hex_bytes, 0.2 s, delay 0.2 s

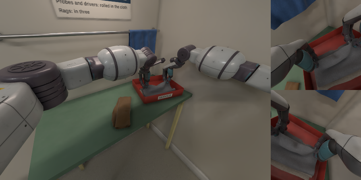R 248 374 700, -1 99 -13, -33 12 94, 1, tips 22 51 152, 30 71 153, 6 73 154. L 77 375 640, 15 99 -7, 32 -12 -94, 0, tips 22 -48 152, 30 -68 154, 6 -70 154. Base. Head -17 33. Camera 437, 0 54 84, 100 0 0

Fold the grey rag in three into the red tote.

80686B83D83A807803FEC8008008008008008008008008007F979F83A7BB8007F8FFF800800800800800800800800800800800800800800
